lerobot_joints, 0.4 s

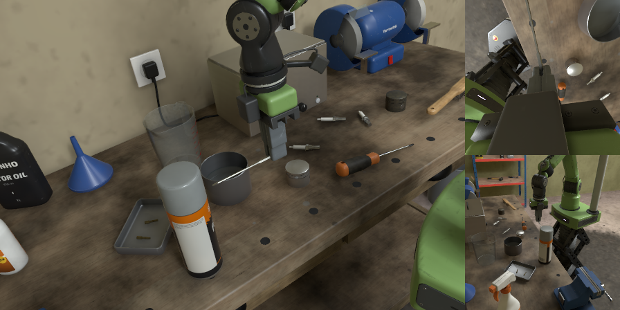R joints -29 28 -15 110 -7 44 -50, 377 115 178, -1 -3 -100, 94 -33 0, 5. Torso joints 300. Camera 22 515 551, 62 -53 -57, -72 -68 -15
{"j1.pos": -28.6, "j2.pos": 27.7, "j3.pos": -15.0, "j4.pos": 109.7, "j5.pos": -7.4, "j6.pos": 44.5, "j7.pos": -50.1, "grip.pos": 5, "t1.pos": 299.6}

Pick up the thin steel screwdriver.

{"j1.pos": -29.2, "j2.pos": 28.6, "j3.pos": -14.3, "j4.pos": 108.2, "j5.pos": -7.3, "j6.pos": 45.1, "j7.pos": -48.8, "grip.pos": 6, "t1.pos": 299.6}
